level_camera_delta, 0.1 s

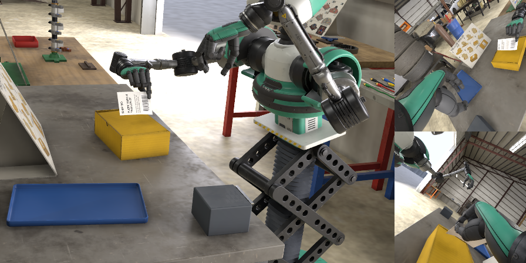R -116 529 1772, 36 69 -63, 35 -72 -60, 0, tips 17 43 123, 18 53 126, 6 45 63, -10 43 56, -22 42 51. L 75 328 1388, -9 100 1, 99 9 -11, 29, tips 14 -25 124, 23 -69 125, 6 -69 125, -10 -40 66, -21 -39 60. Base. Camera 688, 3 34 94, 100 -9 0

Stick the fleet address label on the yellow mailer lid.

R500501500500500500500t504512495i501487495m500500500r500500500l500500500 L500500500500500500499t500500500i500501500m500500500r500501500l500500500 B500500500
